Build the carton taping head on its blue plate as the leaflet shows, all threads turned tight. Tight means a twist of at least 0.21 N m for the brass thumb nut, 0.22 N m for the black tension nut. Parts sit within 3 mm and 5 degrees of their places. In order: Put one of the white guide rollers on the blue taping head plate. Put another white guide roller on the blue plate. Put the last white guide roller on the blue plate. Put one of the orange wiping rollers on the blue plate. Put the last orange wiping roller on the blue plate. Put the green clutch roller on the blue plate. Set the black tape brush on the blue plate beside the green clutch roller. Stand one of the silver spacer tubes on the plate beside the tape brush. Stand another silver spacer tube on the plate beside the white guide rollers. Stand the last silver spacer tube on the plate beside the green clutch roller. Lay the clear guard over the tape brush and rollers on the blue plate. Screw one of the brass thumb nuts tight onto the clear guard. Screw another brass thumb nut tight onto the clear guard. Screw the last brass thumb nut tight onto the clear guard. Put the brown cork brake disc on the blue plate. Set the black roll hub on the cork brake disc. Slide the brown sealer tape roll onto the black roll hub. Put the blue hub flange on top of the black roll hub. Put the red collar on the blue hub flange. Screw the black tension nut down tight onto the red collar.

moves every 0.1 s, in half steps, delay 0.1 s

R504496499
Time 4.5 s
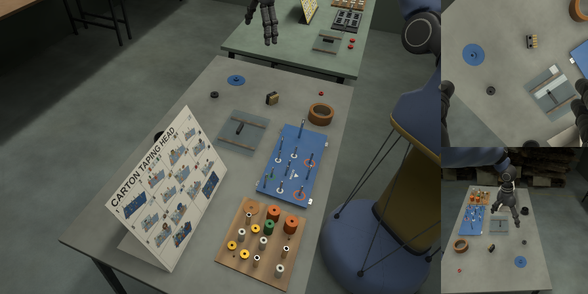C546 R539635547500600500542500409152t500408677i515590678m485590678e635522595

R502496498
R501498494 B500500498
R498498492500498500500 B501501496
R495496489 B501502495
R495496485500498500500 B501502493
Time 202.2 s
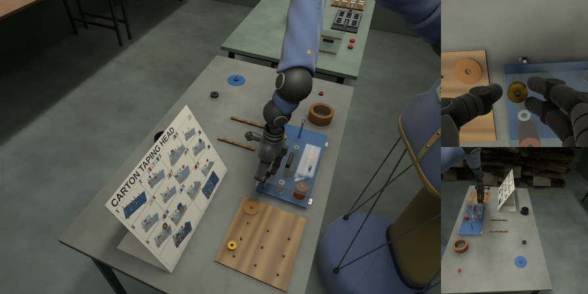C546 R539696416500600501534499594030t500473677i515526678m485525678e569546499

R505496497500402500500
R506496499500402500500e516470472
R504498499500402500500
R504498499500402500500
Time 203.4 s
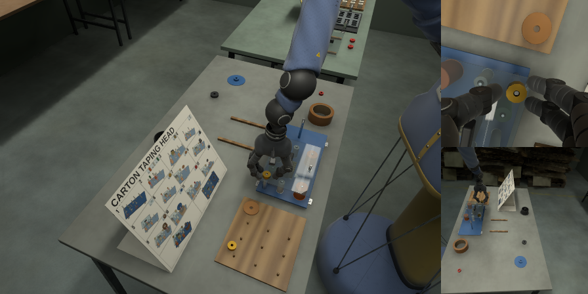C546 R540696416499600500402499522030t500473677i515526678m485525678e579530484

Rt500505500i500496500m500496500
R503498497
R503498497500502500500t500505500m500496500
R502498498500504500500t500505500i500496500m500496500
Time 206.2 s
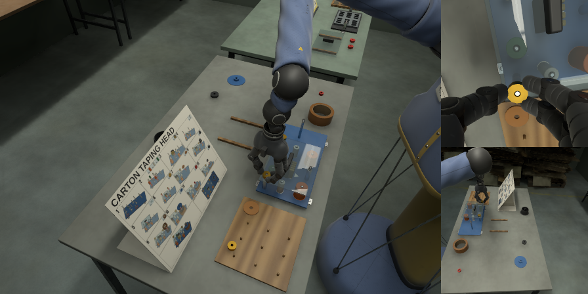C546 R539696417499600500569501428016t500481677i515519678m485519677e562567513

R503498497500592500500e492530512
R503498497500596500500
R505498495500596500500e492530510
R503498495500594500500
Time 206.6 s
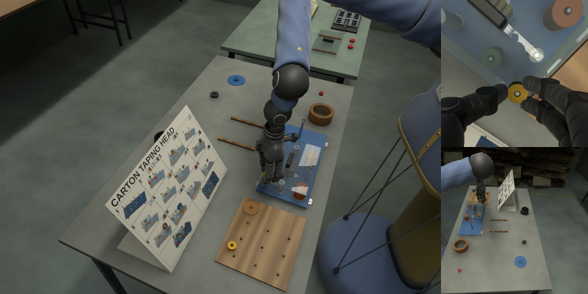C546 R539696417499600500505500400016t500481677i515519678m485519677e561573516

R503498495500594500500
R503498495500594500500e494530510
R503498493500594500500
R503498493500594502500e495526505
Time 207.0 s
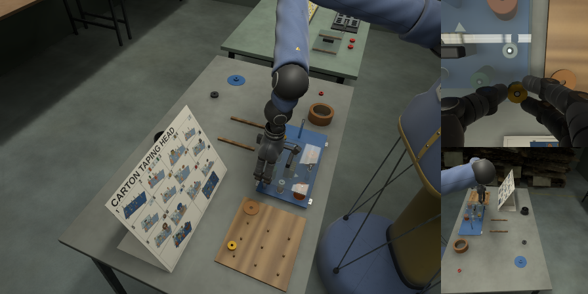C546 R540696417500600500439500421016t500481677i515519677m485519677e559579518

R503498493500592502500
R501498494500562500500
R501498496500524500500
hold
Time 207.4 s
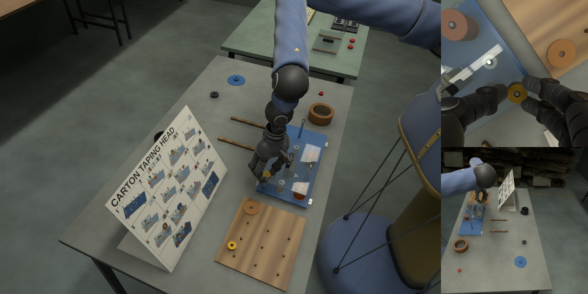C546 R540696417500600501410500457016t500481677i515519677m485519677e559583518

hold
Rt500508497i500495498m500494498e502488500
R499498496500496500500t500501500i500499500m500499500e505472495
R500498498500488500500t500499500i500501500m500501500e507466492
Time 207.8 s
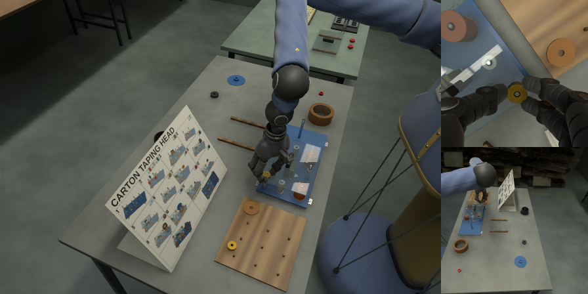C546 R540696417500600501410500456017t500480677i515519677m485520677e559579517

R502496498500476500500t500498500i500503500m500503500
R502498498500446500500t500497500i500504500m500504500e505478497
R500500500500420500500t500495499i500505500m500505500
R498498500500408500500t500495499m500505500e507474494
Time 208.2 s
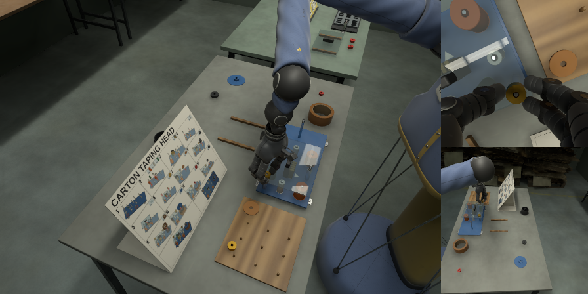C546 R540696417500600501433500425025t500476677i515523678m485524678e560573515

R500496500500406500500m500502500
R500496500500406500500t500499500
R500498498500406500500e506474490
R500498498500408500500e503486493
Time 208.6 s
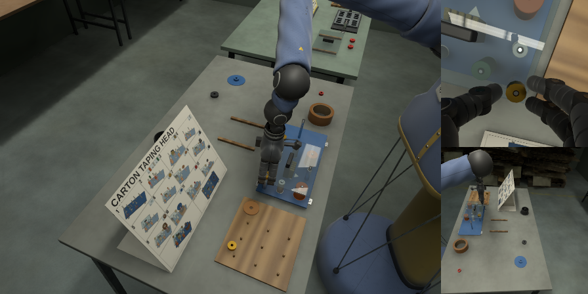C546 R539696417500600500499500400030t500473676i515525678m485526678e562567513

R500496498500410500500
R500498498500412500500
R499498496500410500500
R501498496500404500500e507474484
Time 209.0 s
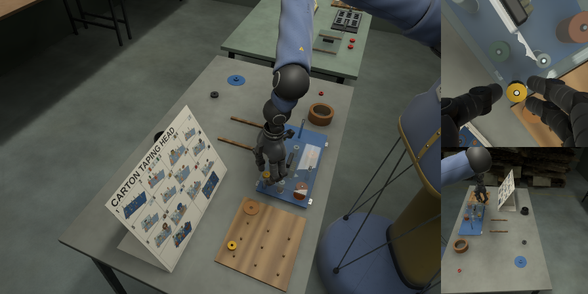C546 R539696417500600500563500422030t500473676i515525678m485526678e563564512

R501498496500402502500
R499498496500402502500e510470479
R501498496500402500500
R501496496500402500500
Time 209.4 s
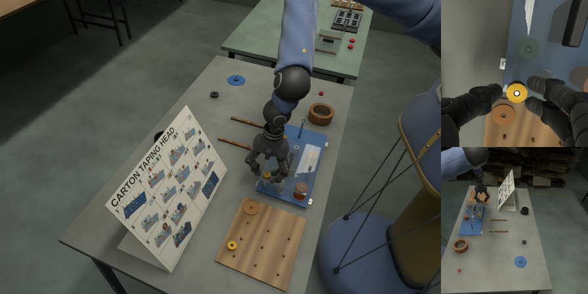C546 R538696416499600500599501486030t500473676i515525678m485526678e565557507

R502498498500402500500e509472477
R501496496500402500500
R503496495500400500500e512468473
R505498495500400500500
